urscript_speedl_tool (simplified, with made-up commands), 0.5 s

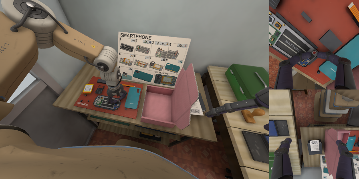R 289 266 91, 0 100 0, -97 0 25, 126, tips 0 -74 146, 0 74 147. L -102 527 302, 0 100 1, 84 -1 54, 15, tips 0 16 130, 0 -15 131. Base. Camera 542, 0 80 59, 100 0 0

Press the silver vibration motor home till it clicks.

right: speedl(in_tool([0.000, 0.000, 0.000, 0.00, 0.00, 0.00]), a=5)
right: rq_move(0)
right: set_thumb([0.000, 0.000, 0.000])
right: set_index([0.000, 0.000, 0.000])
left: speedl(in_tool([0.000, 0.000, -0.005, 0.00, 0.00, 0.00]), a=5)
left: rq_move(246)
left: set_thumb([0.000, -0.011, 0.000])
left: set_index([0.000, 0.011, -0.001])
set_base([0.000, 0.000, 0.000])
